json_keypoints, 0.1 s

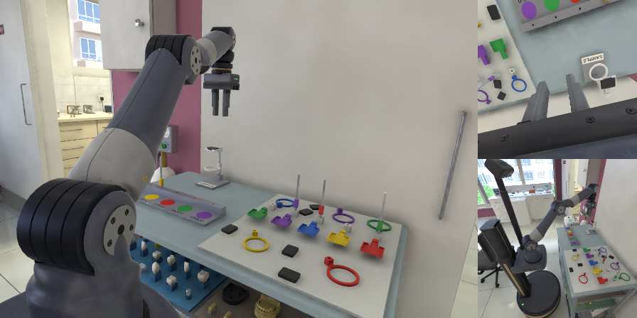R 627 201 307, 0 0 -100, -1 100 0, 28. Base. Camera -121 -366 383, 81 53 -24, 55 -83 4
{"arm": {"points": [627.1, 200.4, 427.2, 627.2, 176.5, 307.1, 626.7, 224.7, 307.2]}, "base": [0.0, 0.0, 0.000]}

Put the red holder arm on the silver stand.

{"arm": {"points": [639.9, 146.4, 423.3, 640.0, 122.1, 303.4, 639.6, 170.3, 303.3]}}
